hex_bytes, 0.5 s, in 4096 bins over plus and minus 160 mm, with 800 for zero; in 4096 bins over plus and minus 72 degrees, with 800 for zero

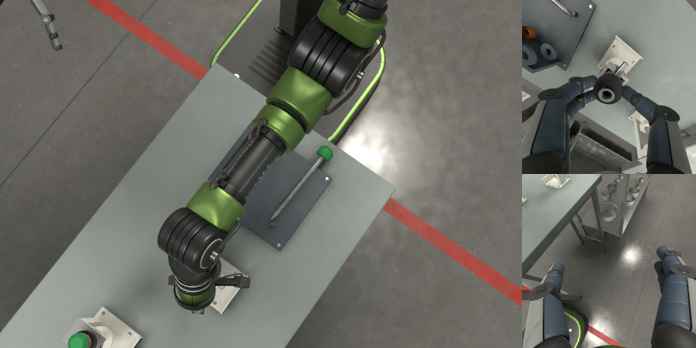R -477 1168 527, -12 61 -78, -99 -2 14, 126, tips 0 -75 146, 12 74 147, -12 74 147. L -100 1133 61, 2 99 15, -10 15 -98, 31, tips 0 25 145, 12 -24 146, -12 -23 146. Base. Camera 1309, 0 98 21, 100 0 0

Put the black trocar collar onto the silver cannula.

8008008008008008000008008008008008008008008008007FC8008007FE80C85DAC08008DD82780075381D80075681D800800800
